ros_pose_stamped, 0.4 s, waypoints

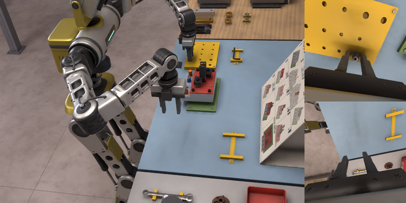R 395 -280 1079, 0 0 -100, 100 1 0, 40. L 369 268 914, 0 1 -100, 1 -100 -1, 31. Base. Camera 670 -1291 2017, -24 72 -65, 97 22 -12
right_pose: {position: {x: 0.3947, y: -0.2804, z: 1.0787}, orientation: {x: -0.705, y: -0.709, z: -0.001, w: 0.000}}
right_gripper: {position: 0.0403}
left_pose: {position: {x: 0.3687, y: 0.2682, z: 0.9145}, orientation: {x: -1.000, y: -0.003, z: -0.001, w: 0.004}}
left_gripper: {position: 0.0305}
base: {forward: 0.0000, left: 0.0000, turn_left: 0.000}

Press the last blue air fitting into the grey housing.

right_pose: {position: {x: 0.3941, y: -0.2802, z: 1.0789}, orientation: {x: -0.705, y: -0.709, z: -0.001, w: 0.000}}
left_pose: {position: {x: 0.3687, y: 0.2680, z: 0.9144}, orientation: {x: -1.000, y: -0.001, z: -0.001, w: 0.004}}
left_gripper: {position: 0.0000}
